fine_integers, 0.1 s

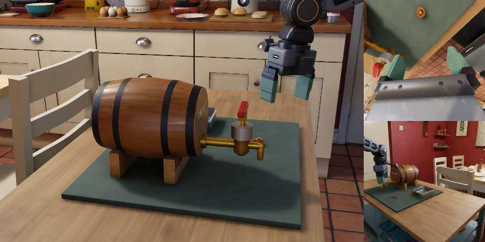R 456 135 156, 10 5 -99, -76 -65 -11, 94. Camera 531 1060 438, 16 -92 -36, -99 -17 -1
45630,13511,15602,-27696,12772,-1027,9400

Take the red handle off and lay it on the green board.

46475,16389,17342,-29195,9624,-3493,9400
